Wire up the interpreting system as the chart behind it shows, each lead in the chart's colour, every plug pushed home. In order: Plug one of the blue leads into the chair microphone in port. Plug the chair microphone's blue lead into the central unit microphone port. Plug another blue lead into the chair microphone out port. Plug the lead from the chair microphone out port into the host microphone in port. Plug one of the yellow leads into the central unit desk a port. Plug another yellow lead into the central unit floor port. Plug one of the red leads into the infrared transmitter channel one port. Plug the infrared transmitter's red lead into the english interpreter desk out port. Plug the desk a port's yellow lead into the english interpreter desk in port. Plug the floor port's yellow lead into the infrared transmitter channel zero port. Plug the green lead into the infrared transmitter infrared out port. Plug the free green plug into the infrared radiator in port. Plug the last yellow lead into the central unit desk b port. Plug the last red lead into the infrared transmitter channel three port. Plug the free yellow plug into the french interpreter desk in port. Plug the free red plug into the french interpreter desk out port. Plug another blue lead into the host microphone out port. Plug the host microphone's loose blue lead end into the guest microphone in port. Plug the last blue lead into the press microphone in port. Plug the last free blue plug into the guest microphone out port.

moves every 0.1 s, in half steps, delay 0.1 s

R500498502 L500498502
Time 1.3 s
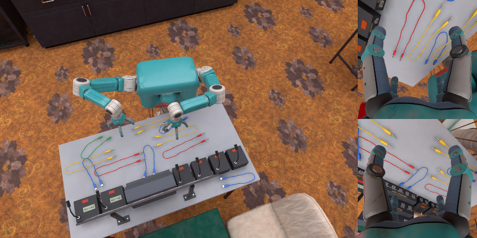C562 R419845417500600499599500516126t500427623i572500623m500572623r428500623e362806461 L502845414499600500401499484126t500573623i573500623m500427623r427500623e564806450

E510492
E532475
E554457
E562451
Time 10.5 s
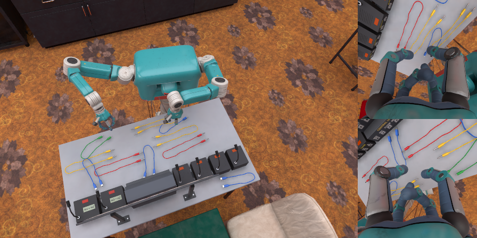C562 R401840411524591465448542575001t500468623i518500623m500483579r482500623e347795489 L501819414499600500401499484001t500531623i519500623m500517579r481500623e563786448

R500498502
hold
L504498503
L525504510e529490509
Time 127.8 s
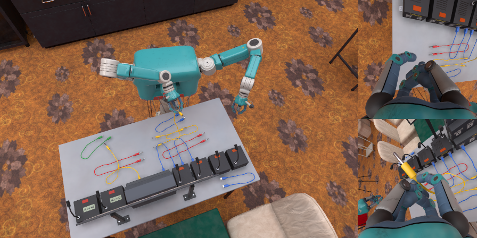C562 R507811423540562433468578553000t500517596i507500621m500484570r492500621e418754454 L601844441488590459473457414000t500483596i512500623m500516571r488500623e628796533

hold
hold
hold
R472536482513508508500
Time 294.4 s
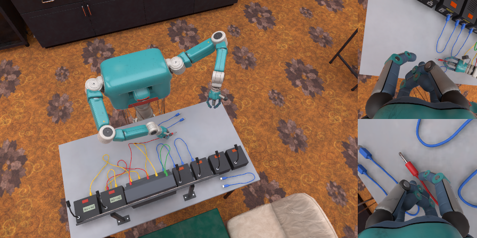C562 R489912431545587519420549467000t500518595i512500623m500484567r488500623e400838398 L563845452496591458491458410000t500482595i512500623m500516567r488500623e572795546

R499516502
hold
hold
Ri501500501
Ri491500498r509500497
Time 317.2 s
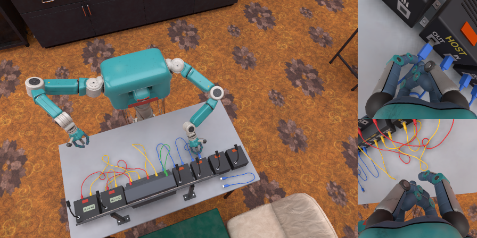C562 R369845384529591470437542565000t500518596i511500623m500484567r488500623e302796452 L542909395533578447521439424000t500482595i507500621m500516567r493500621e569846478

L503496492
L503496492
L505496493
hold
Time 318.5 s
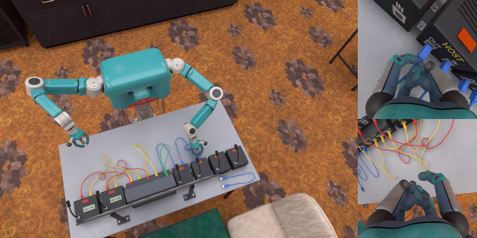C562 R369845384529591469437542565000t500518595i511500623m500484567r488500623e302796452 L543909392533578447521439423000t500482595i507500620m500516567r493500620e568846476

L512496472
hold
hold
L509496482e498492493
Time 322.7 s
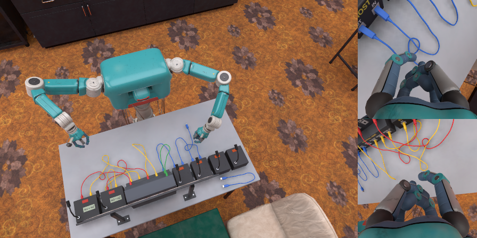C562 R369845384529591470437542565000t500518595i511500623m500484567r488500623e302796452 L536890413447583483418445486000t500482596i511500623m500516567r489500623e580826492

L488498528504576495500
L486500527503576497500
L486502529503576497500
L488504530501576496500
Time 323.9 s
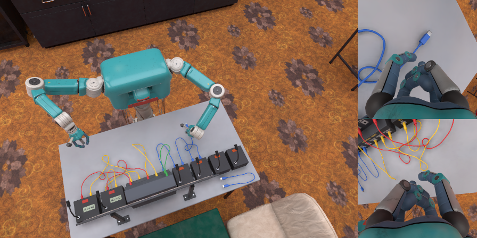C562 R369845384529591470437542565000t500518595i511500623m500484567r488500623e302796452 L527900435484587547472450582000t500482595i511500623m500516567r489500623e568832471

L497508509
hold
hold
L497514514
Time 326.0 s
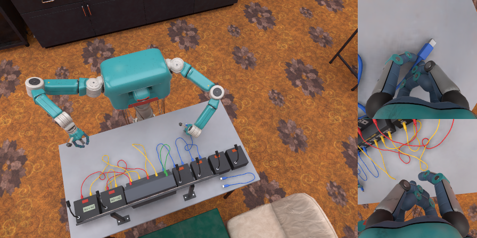C562 R369845384529591470437542565000t500518595i511500623m500484567r488500623e302796452 L525915443484587548472450582000t500482595i511500623m500516567r489500623e569840475

hold
L499498502i490500494r509500495
hold
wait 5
L503476491
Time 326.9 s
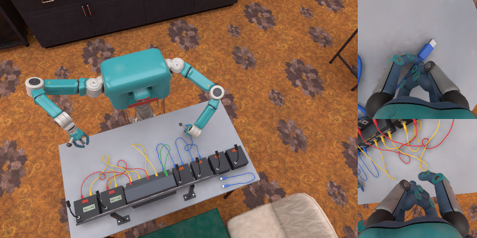C562 R369845384529591470437542565000t500518595i511500623m500484567r488500623e302796452 L525915443484587547472450582000t500482595i508500621m500516567r493500621e569840475

L508454477500496500500
L512442470498478499500
L514442471500456500500
L514452477500440500500
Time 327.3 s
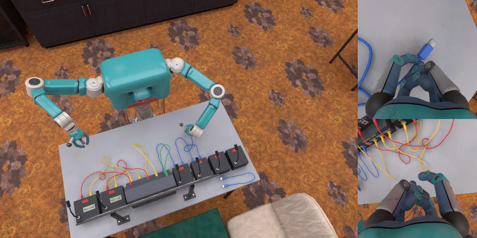C562 R369845384529591470437542565000t500518596i511500623m500484567r488500623e302796452 L527908439481587546466450580000t500482595i508500621m500516567r493500621e570837475

L513464481500430500500e526478541
L514472486499426502500e526478545
L515472486499424502500
L519474488500426500500
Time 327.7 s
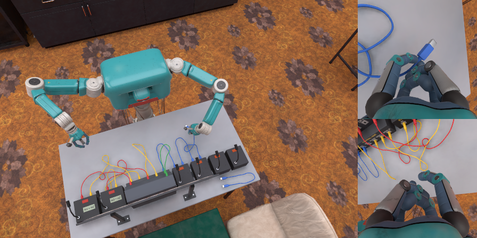C562 R369845384529591470437542565000t500518595i511500623m500484567r488500623e302796452 L530899434461586531433450554000t500482595i508500621m500516567r493500621e575832483

L522478486500426500500
L522482486499426502500
L524482487499426502500
L527486488500424500500
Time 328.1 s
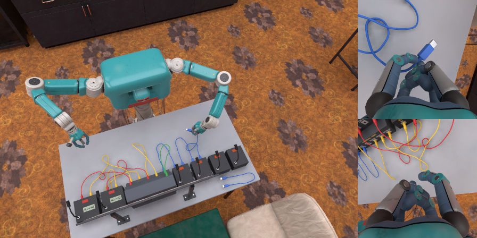C562 R369845384529591470437542565000t500518595i511500623m500484567r488500623e302796452 L534895430449586506415449510000t500482595i508500621m500516567r493500621e580828494

L529490489498424499500
L529494489498426499500e508472543
L529496491500426500500e503470533
L527498488500424500500
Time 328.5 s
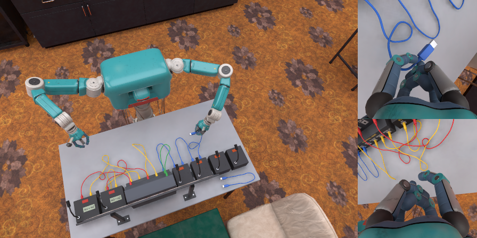C562 R369845384529591470437542565000t500518595i511500623m500484567r488500623e302796452 L540893427454586477423449463000t500482595i508500621m500516567r493500621e583822505

L525502488498424499500
L526504486497428501500
L522506486499430502500
L520508484500430500500e503526499
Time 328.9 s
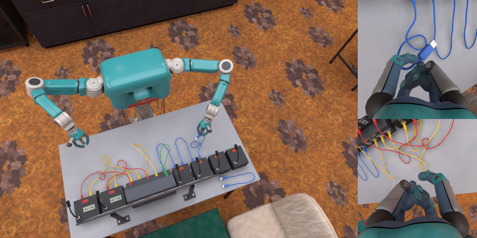C562 R369845384529591470437542565000t500518595i511500623m500484567r488500623e302797452 L547894423472585456453448429000t500482595i508500621m500516567r493500621e583818510

Re502494501 L519512481498428499500e501538492
L519516481498426499500
L518518479498426499500
L519528471499434497500
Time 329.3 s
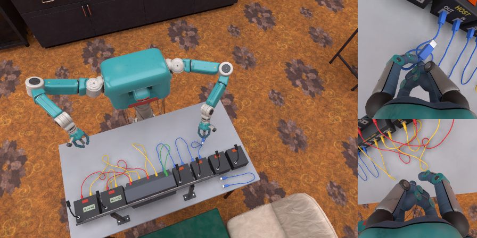C562 R369845384529591470437542565000t500518596i511500623m500484567r488500623e302796452 L551897420498585447496447415000t500482595i508500621m500516567r493500621e583824508

L520542462499448497500
L515544463498470499500
L511538470
L506524483500498500500
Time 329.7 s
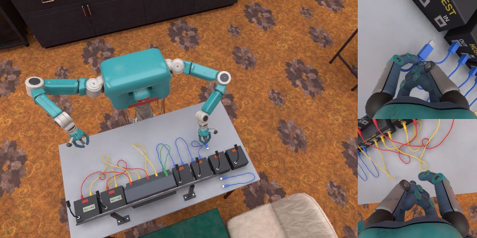C562 R369845384529591470437542565000t500518595i511500623m500484567r488500623e302796452 L556905412518585450527447420000t500482595i508500621m500516567r493500621e581836498

L502508494
hold
hold
L506498483499494491500
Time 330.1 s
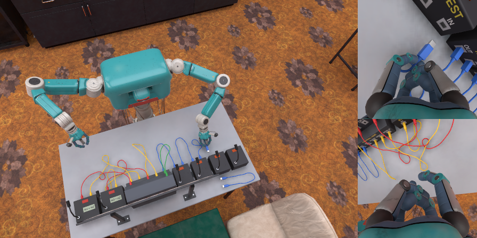C562 R369845384529591470437542565000t500518595i511500623m500484567r488500623e302796452 L556909410518585450528447420000t500482596i508500621m500516567r493500621e580838496

L514500467497490484500e485512463
Re498506499 L513502462498492489500
L511500470498496493500
L507498486
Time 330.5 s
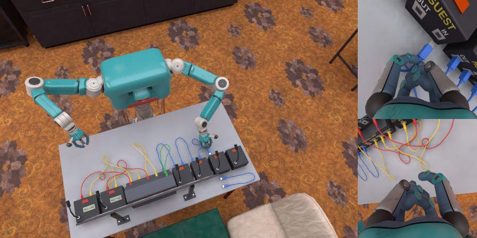C562 R369845384529591470437542565000t500518595i511500623m500484567r488500623e302796452 L559909404527583450528444422000t500482595i508500621m500516567r493500621e577840491

hold
hold
hold
L498500499495500496500
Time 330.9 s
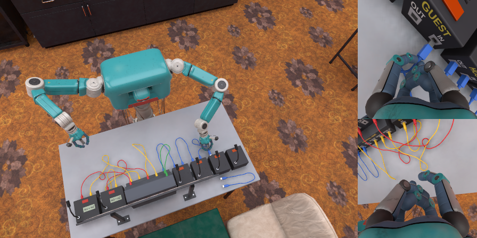C562 R369845384529591470437542565000t500518595i511500623m500484567r488500623e302797452 L560909402528582450528443422000t500482595i508500621m500516567r493500621e577841489

L499500497491500495500
L499500496493500495500
L502498494
L503496492
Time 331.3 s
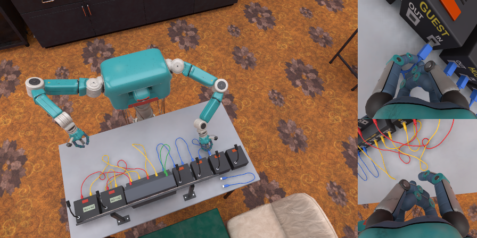C562 R369845384529591470437542565000t500518596i511500623m500484566r488500623e302797452 L560910401531579447526439425000t500482596i508500621m500516567r493500621e576842490

L503496492
L503496492
L503496492
L503498492
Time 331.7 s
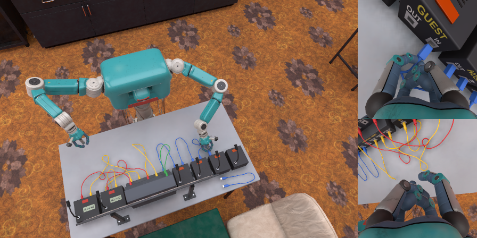C562 R369845384529591470437542565000t500518595i511500623m500484567r488500623e302797452 L560909400531579447526439425000t500482595i508500621m500516567r493500621e576843489

hold
hold
L501496498
L501496496
L503496491
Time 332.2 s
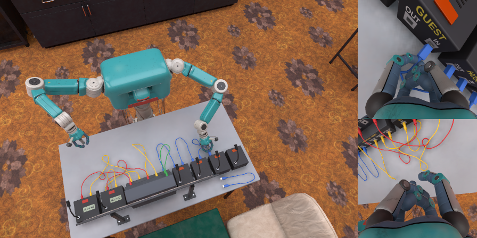C562 R369845384529591470437542565000t500518596i511500623m500484567r488500623e302797452 L560910399531579447526439425000t500482595i508500621m500516567r493500621e576843488

L505496485
L507496479
L510496476
L511496474
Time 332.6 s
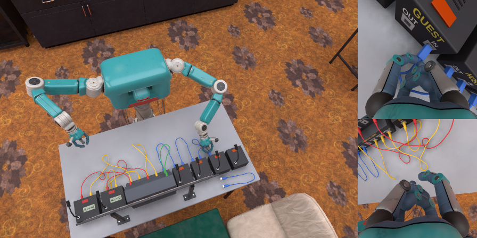C562 R369845384529591469437542565000t500518595i511500623m500484567r488500623e302797452 L561910398531579447526440425000t500482596i508500621m500516567r493500621e575843487

L509494474
L512494472
L511494474
L509494480
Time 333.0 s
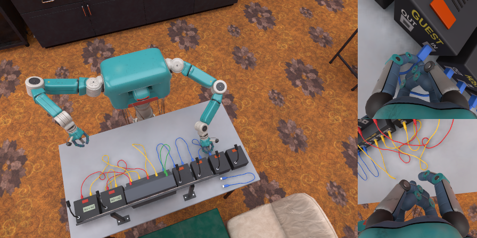C562 R368845385529591469437542565000t500518595i511500623m500484567r488500623e302797452 L561910397530580448526441424000t500482595i509500620m500516567r494500620e575843486

L507494487
L505496493
L501496498
L501496498
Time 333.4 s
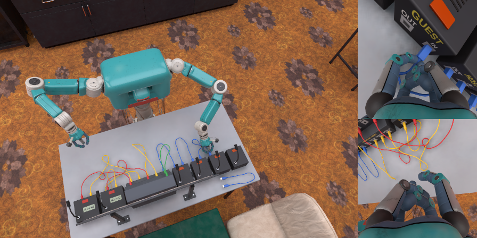C562 R369845384529591470437542565000t500518595i511500623m500484567r488500623e302797452 L561910397531579447526440425000t500482595i508500621m500516567r494500620e575843487

hold
hold
Li507500500r493500500
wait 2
L500498500i505500500r492500501
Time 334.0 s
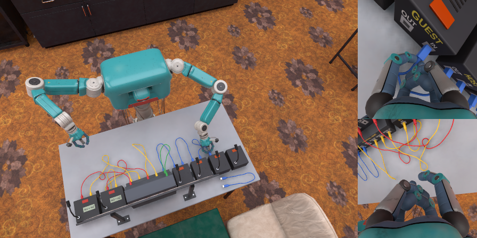C562 R369845384529591470437542565000t500518595i511500623m500484567r488500623e302797452 L561909397531579447526439425000t500482595i511500621m500516567r491500619e575843487

Li501500500r489500503
Li499500500r490500504
Li497500501r501500502
Li496500501r506500500
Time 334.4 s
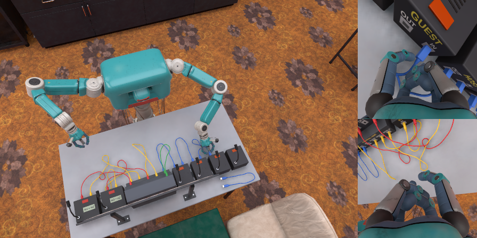C562 R369845384529591470437542565000t500518595i511500623m500484566r488500623e302797452 L561909397531579447526439425000t500482595i515500621m500516567r482500621e575843487

Li497500501r507500500
Li498500502r504500501
hold
Li500500501
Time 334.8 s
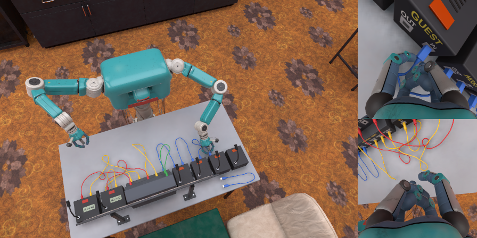C562 R369845384529591470437542565000t500518595i511500623m500484567r488500623e302797452 L561910397531579447526439425000t500482595i512500622m500516567r487500622e575843487

L499492502
L497474509e507480505
L496452518500502500500
L494428530502504501500
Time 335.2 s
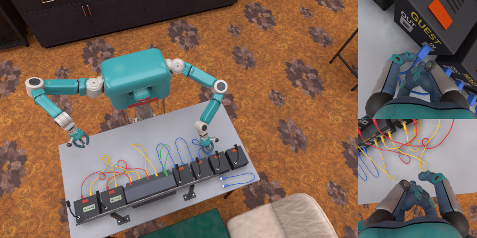C562 R369845384529591470437542565000t500518596i511500623m500484567r488500623e302797452 L561908398531579447526439425000t500482596i512500623m500516567r488500623e576842488

L492412540503508503500
L494404553506516506500
L498404565510524508500
L503408575512528508500
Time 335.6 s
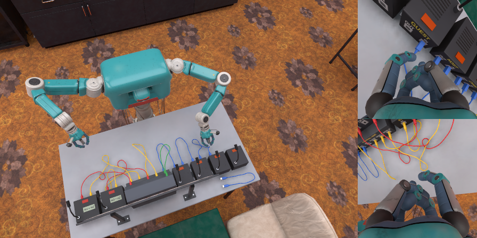C562 R369845384529591470437542565000t500518595i511500623m500484567r488500623e302796452 L559890406525581447522442422000t500482595i512500623m500516567r488500623e581830496

L506412580512528508500
L506416585512528508500
L506416585512528508500
L506416585513528507500
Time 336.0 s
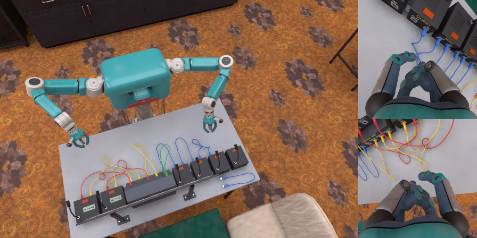C562 R369845384529591470437542565000t500518595i511500623m500484567r488500623e302796452 L560872423510586450507449414000t500482595i512500623m500516567r488500623e583812516

L507418583513528507500
L506424580511520506500
L506428574507512505500
L504442561504508501500
